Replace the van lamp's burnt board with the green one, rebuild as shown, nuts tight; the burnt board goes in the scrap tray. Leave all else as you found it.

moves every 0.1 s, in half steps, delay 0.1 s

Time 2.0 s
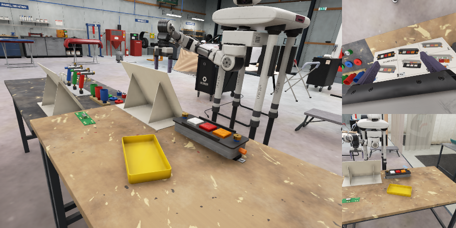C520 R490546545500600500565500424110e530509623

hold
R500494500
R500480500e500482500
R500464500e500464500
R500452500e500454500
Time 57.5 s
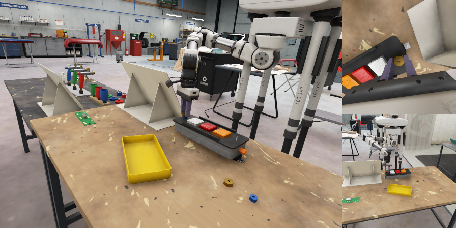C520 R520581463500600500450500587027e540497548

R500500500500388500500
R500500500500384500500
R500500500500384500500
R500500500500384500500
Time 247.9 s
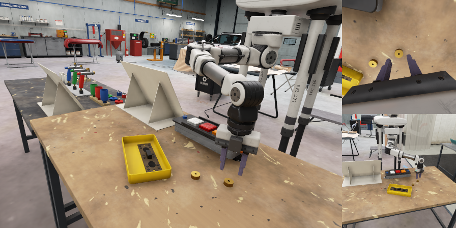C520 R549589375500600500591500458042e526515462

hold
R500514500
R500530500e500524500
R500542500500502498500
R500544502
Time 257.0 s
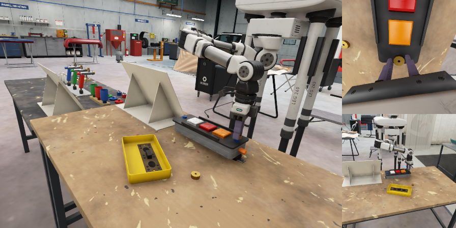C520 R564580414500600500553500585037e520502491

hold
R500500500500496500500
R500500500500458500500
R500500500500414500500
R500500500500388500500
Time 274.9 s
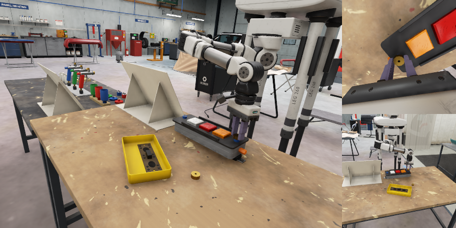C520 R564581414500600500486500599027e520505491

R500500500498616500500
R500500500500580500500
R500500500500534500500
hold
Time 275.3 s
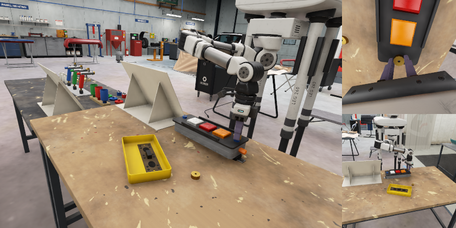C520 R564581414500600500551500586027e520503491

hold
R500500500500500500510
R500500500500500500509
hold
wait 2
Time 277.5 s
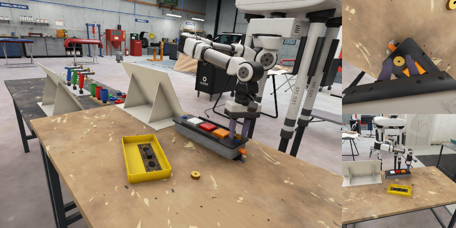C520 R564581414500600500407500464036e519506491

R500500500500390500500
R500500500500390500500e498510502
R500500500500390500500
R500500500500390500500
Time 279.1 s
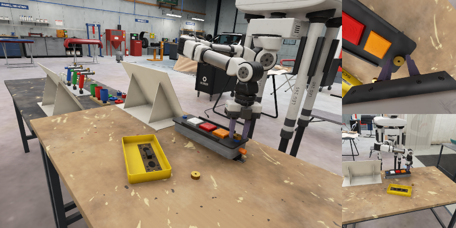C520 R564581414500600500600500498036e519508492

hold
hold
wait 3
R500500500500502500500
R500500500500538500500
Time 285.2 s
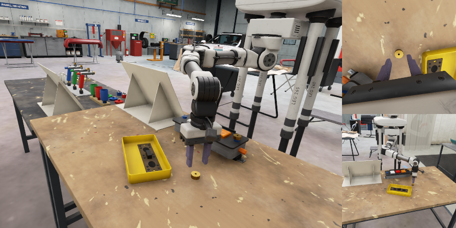C520 R524589382500600500406500466042e523518472

hold
hold
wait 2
R500514500
R500528500
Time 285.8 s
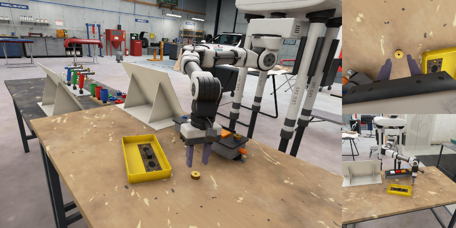C520 R524590382500600500406500466042e523518472

R500540500
R500542500
R500536500
R500526500
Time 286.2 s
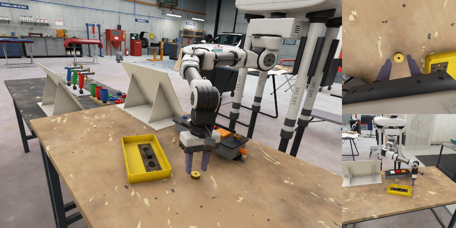C520 R524598382500600500406500466042e523523471

R500514500
hold
hold
R500500500500500500479
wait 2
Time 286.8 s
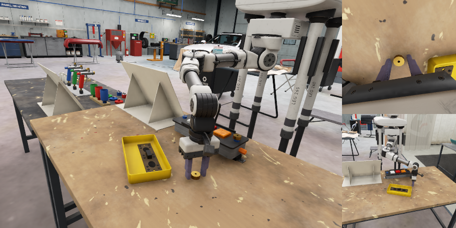C520 R524601382500600500406500466042e523524471

hold
hold
hold
R500496500
R500480500500500500493e498496506
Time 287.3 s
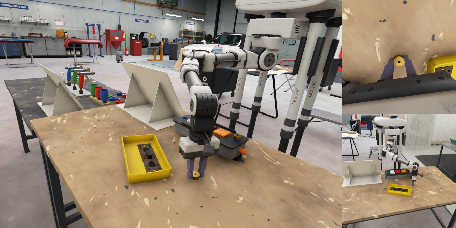C520 R524601382500600500406500466027e523523471

R500460500500500500504
R500434502
R498414506
R499406520
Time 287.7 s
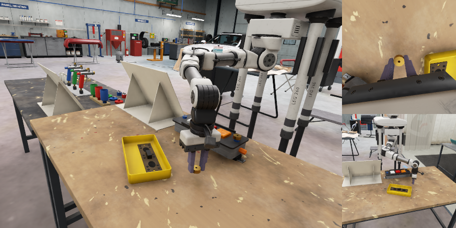C520 R524590382500600500406500466027e522518473

R498410534500496500500
R497430548500476500500
R497454556502452498500
R495476564502428500500
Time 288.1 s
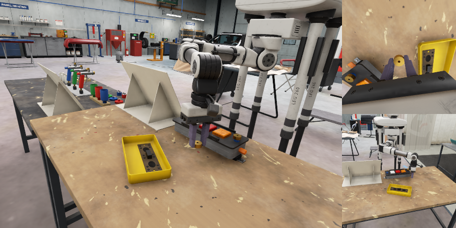C520 R524573390499600499410499455027e520509482

R496488572500412500500
R497496586500408500500
R495498598502408500500
R494500604502408500500
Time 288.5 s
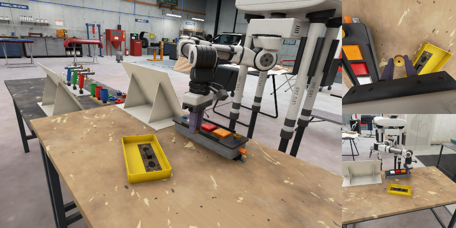C520 R523571407499600499454499411027e519509500

R494500606502410500500e508510604
R494500606502410498500
R494500606502408498500
R494500606500408500500
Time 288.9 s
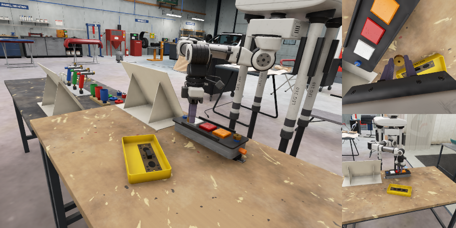C520 R522571429500600500519500402027e522511523

R494500604500410500500
R494500604502410500500
R493502602502410500500
R495510584502424500500
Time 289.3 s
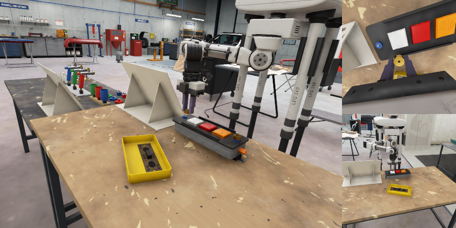C520 R521571452500600500576500435027e531512545

R497520562502442500500
R498530536500468500500
R499532514500488500500
R500520504
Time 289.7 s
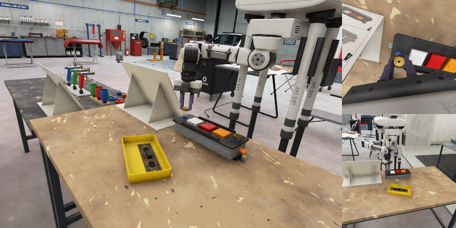C520 R520576463500600500594499465027e536515553

R500508500
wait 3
R500500500
R500502502
R500504502
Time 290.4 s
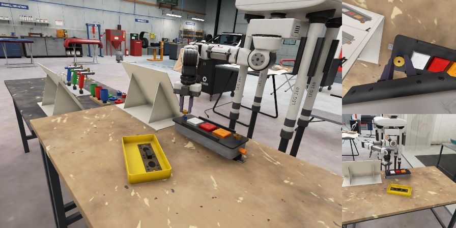C520 R520578463500600500594500465027e536516553

R500506500500498500500
R500508500
R500510500
R500512500
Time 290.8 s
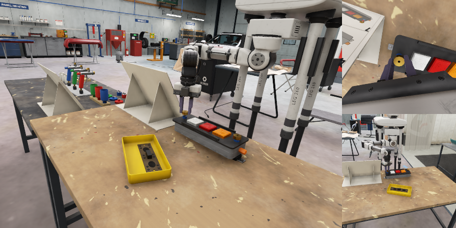C520 R520579463500600500594500466027e536517553

hold
R500500500
hold
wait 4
R500500498500546500500
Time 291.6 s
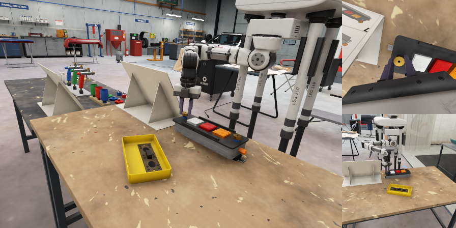C520 R520580464500600500594500466027e536517553

R500500498500592500500
R500500498500610500500
R500500498500610500500e498508500
R500502498498610500500
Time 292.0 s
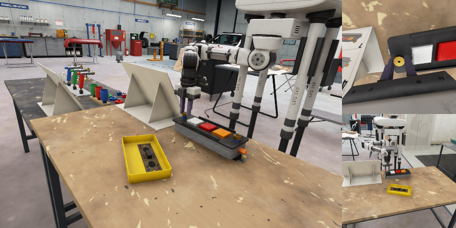C520 R520580463500600500556500417027e536517553

R500502498498612500500
R500502498500612500500
R500502498500610500500
R498502498498610500500e500506500
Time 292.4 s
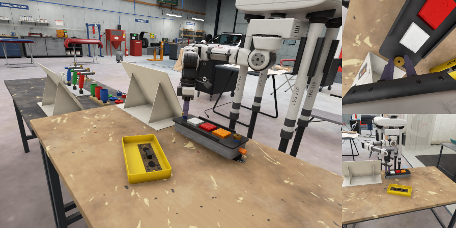C520 R520580463500600500478500402027e535517552

R498502498498612500500
R498502498500612500500e500510502
R498502498500612500500
R498502498498612500500
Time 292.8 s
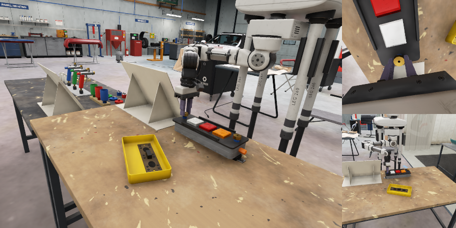C520 R520580463500600500414500449027e535519552

R498502498498610500500
R498502500500610500500e500512498
R498502500500612500500
R498502500498612500500
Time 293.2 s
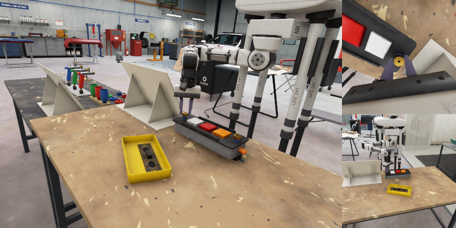C520 R520580463500600500404500527027e535520552

R498502500500604500500
R498502500500566500500
hold
R498502500500504500500
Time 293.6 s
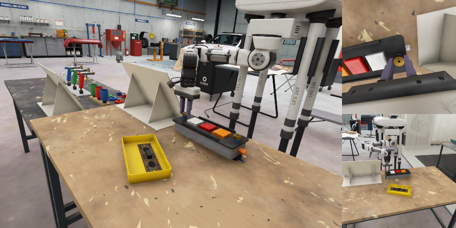C520 R520580463500600500436500576027e535520552

hold
R500500500
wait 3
R500500500500500500510
R500500500500500500509
hold
hold
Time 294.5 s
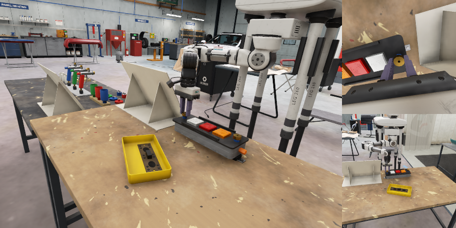C520 R520580463500600500436500577027e535520552

hold
hold
R500500500500496500500
R500500500500462500500
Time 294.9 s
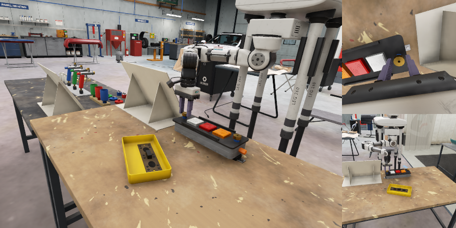C520 R520580463500600500435500576036e535520552

R500498500500420500500
R502498500500396500500
R502500500500390500500
R500500500500390500500e500500500
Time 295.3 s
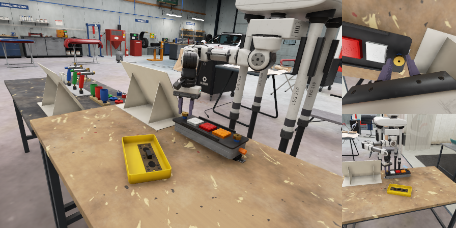C520 R520580463500600500402500519036e535518552

R500500500500390500500
R500500500500390500500
R500500500500388500500
R500500500500388500500
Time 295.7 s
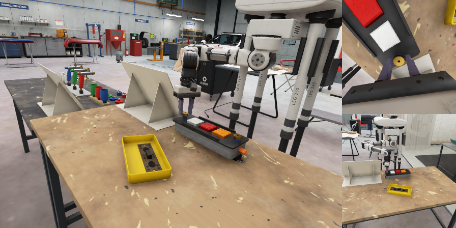C520 R520580463500600500419500442036e535518552

R500500500500388500500
R500500502500390500500e500502502
R500500500500390500500
R500500500500390500500
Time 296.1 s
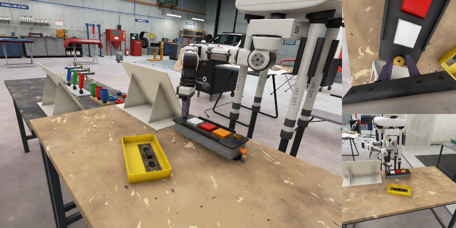C520 R520580463500600500487500401036e536517553

R500500500500388502500
R500500500500388502500
R500500500500390500500e500502500
R500500500502390500500
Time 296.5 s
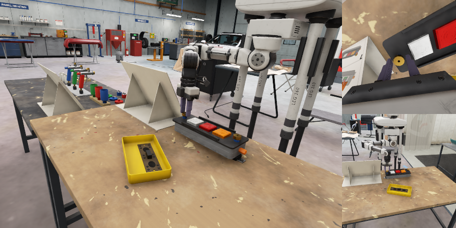C520 R520580463500600500563500422036e536517553

R498500500500392500485
R500500500500424500500
R500500500500468500500
hold
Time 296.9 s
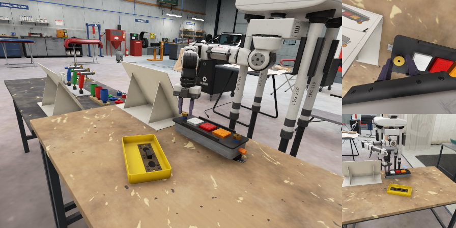C520 R520580463500600500594500466028e536516553

hold
hold
R500500500500504500493
R500500500500538500504
R500500500500580500500e500508502
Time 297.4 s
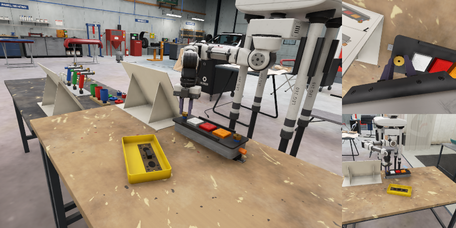C520 R520580463500600500590500456027e536516553

R500500500500604500500
R500500500500610500500
R500500500500610500500
R500500500500610500500
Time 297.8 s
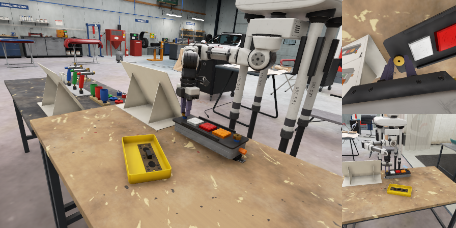C520 R520580463500600500533500406027e536517553

R500500500500612500500
R500500500498612500500e500508500
R500500500498612500500
R500500500500610500500
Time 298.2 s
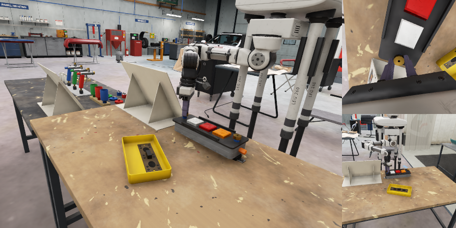C520 R520580463500600500454500411027e536518553

R500500500498610500500
R500500500498612500500e502510502
R500500500500612500500
R500500500500612500500
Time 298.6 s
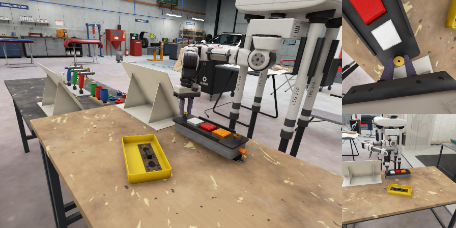C520 R520580463500600500404500473027e536519553

R500500500498610500500
R500500500500610500500e500510500
R500500500500612500500
R500500500500608500500
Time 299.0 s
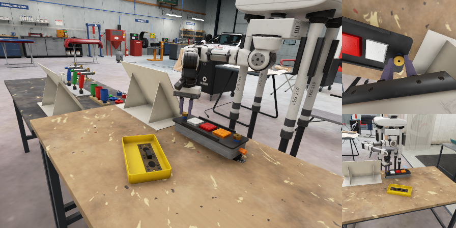C520 R520580463500600500414500551027e536520553

R500500500500574500500
R500500500500532500500
hold
hold
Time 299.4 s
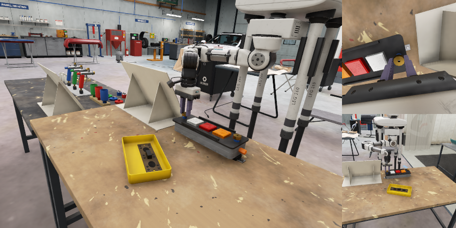C520 R520580463500600500436500577027e536520553

R500500500500500500510
R500500500500500500509
hold
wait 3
R500500500500496500500
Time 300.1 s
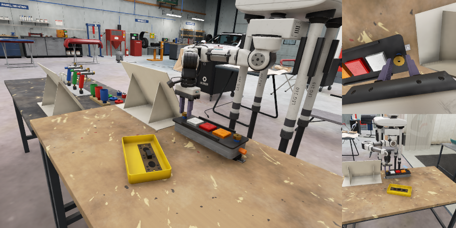C520 R520580463500600500436500577036e536520553

R500500500500464500500
R500500500500420500500
R500500500500396500500
R500500500500390500500e500500498
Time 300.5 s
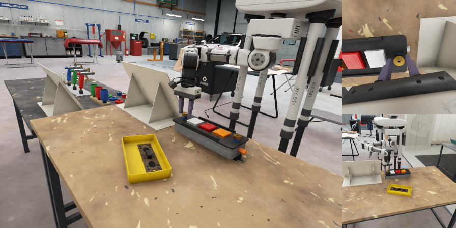C520 R520580463500600500412500547036e536519553

R500500500500390500500
R500502500500388500500
R500502500500388500500
R500500500500390500500e500502498
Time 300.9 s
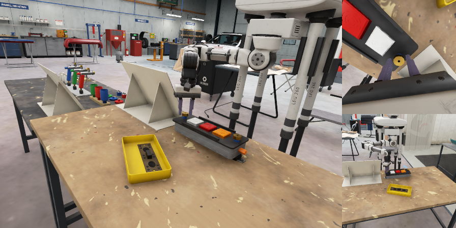C520 R520581463500600500405500469036e536518553

R500498500500390500500
R500500500500388500500
R500500500500388500500
R500500500500390500500
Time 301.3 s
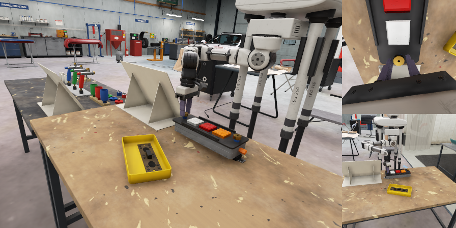C520 R520580463500600500458500409036e536518553

R500500500500390500500e498500498
R500500500500388500500
R500500498500388502500
R500500500500390502500
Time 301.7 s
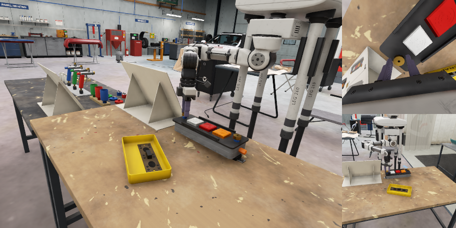C520 R520580463500600500537499407036e536517553

R500500500502390500500e498498498
R500500500502392500485
R500500500500426500500
R500500500500468500500
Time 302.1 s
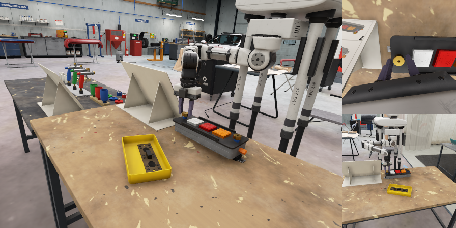C520 R520580463500600500591500460036e535516552

hold
R500500500500504500500
R500500500500538500500
R500500500500580500493
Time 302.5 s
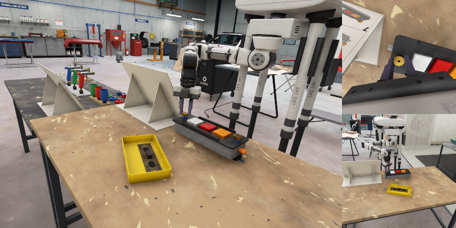C520 R520580463500600500593500462027e535516552

R500500500500604500504e500508502
R500500500500610500500
R500500500500612500500
R500500500500612500500
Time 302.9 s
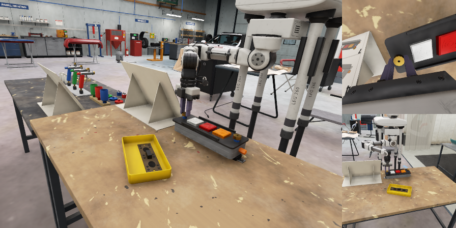C520 R520581463500600500542500409027e535517552

R500500500500610500500
R500500500500610500500e500506502
R500500500498612500500
R500500500498612500500
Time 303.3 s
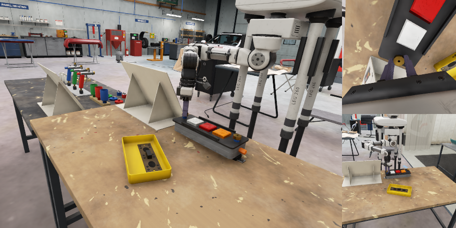C520 R520581463500600500463500407027e536518553

R500500498500610500500
R500500498500610500500e500510502
R500500498498612500500
R500500498498612500500
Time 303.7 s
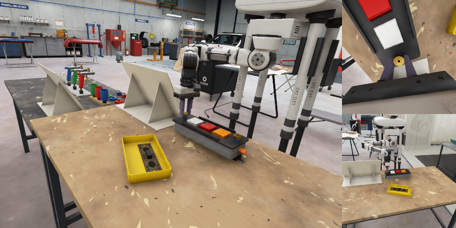C520 R520581463500600500407500463027e536519553

R500500498498610500500
R500500498498610500500
R500500498500612500500
R500500498500610500500e500512502
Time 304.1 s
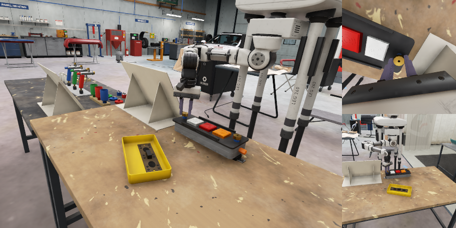C520 R520581463500600500409500542027e535519552

R500500498498574500500
R500500498498530500500
hold
hold
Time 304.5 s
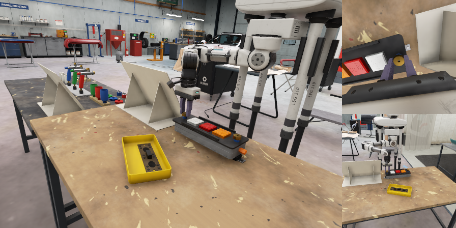C520 R520581463500600500436500577027e536521553

R500500498500500500510
R500500498500500500509
hold
hold
